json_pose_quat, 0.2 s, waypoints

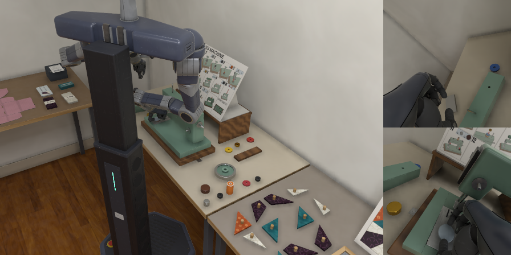R 351 117 844, 13 17 -98, 86 -51 3, 18, tips 18 23 108, 17 67 108, 6 45 65, -10 42 57, -22 41 52. L 500 303 991, 0 0 -100, -94 -34 0, 12, tips 17 -28 106, 18 -66 108, 6 -44 74, -10 -40 66, -22 -39 59. Base. Camera -1010 -775 1879, 74 37 -56, 45 -89 1
{"right": {"position": [0.351, 0.117, 0.844], "rotation": [0.043, -0.862, -0.495, -0.102], "gripper": 0.018, "thumb": [0.018, 0.023, 0.108], "index": [0.017, 0.067, 0.108], "middle": [0.006, 0.045, 0.065], "ring": [-0.010, 0.042, 0.057], "little": [-0.022, 0.041, 0.052]}, "left": {"position": [0.500, 0.303, 0.991], "rotation": [0.001, -0.818, 0.575, 0.000], "gripper": 0.012, "thumb": [0.017, -0.028, 0.106], "index": [0.018, -0.066, 0.108], "middle": [0.006, -0.044, 0.074], "ring": [-0.010, -0.040, 0.066], "little": [-0.022, -0.039, 0.059]}, "base": [0.000, 0.000, 0.000]}

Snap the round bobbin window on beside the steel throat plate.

{"right": {"position": [0.354, 0.113, 0.837], "rotation": [0.052, -0.863, -0.494, -0.090], "gripper": 0.020, "thumb": [0.018, 0.021, 0.108], "index": [0.017, 0.068, 0.108], "ring": [-0.011, 0.042, 0.057], "little": [-0.021, 0.041, 0.052]}, "left": {"position": [0.501, 0.302, 0.991], "thumb": [0.018, -0.028, 0.107], "middle": [0.006, -0.044, 0.075], "little": [-0.021, -0.040, 0.059]}}
